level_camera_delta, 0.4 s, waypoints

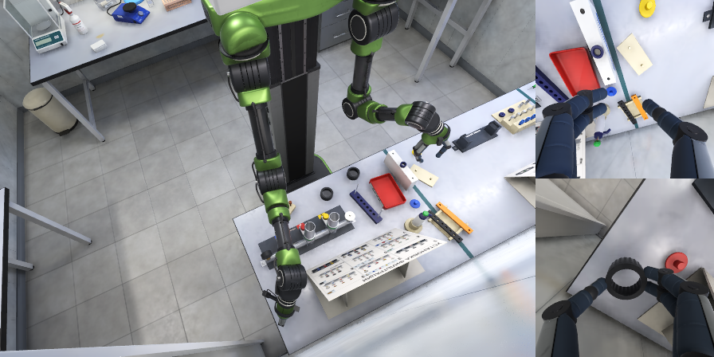R -48 1148 96, 0 100 0, 36 0 93, 48, tips 0 -32 145, 12 33 146, -12 33 146. L 524 1005 617, 13 98 -15, 99 -12 7, 48, tips 0 33 145, 12 -32 147, -12 -32 146. Base. Camera 1218, -9 87 48, 99 10 0

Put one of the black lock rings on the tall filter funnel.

R456442562501502500485t500512497i500489498m500489498 L499497500500500500501t500500500i500500500m500499500 B500500500
